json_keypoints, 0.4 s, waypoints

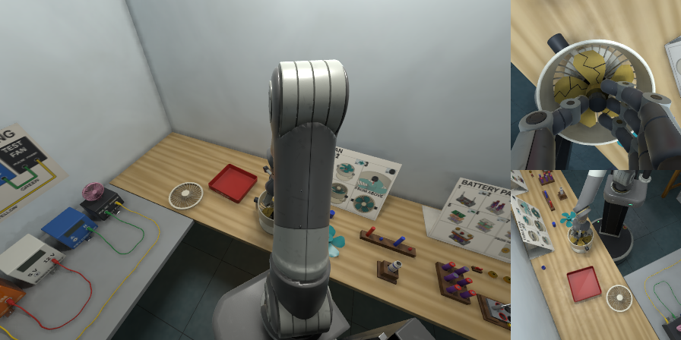R 424 -200 156, 0 -6 -100, 5 -100 6, 25, tips 0 -22 175, 30 15 176, 0 26 178, -30 16 177. Base. Head -27 46. Camera 12 120 890, 62 -31 -72, -45 -89 0
{"arm": {"points": [424.6, -193.6, 275.7, 423.4, -178.0, 154.7, 425.5, -222.5, 157.1], "thumb": [0.0, -22.1, 175.0], "index": [30.3, 15.4, 176.3], "middle": [0.0, 25.8, 178.4], "ring": [-30.3, 15.9, 176.6]}, "base": [0.0, 0.0, 0.000], "head": [-0.468, 0.801]}

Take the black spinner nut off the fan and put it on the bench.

{"arm": {"points": [418.8, -198.0, 276.1, 412.1, -192.8, 155.4, 435.4, -211.6, 157.0], "thumb": [0.0, -14.6, 172.4], "index": [30.3, 15.5, 176.3], "middle": [0.0, 17.8, 176.2], "ring": [-30.3, 16.2, 176.7]}, "base": [0.1, 0.0, -0.001]}
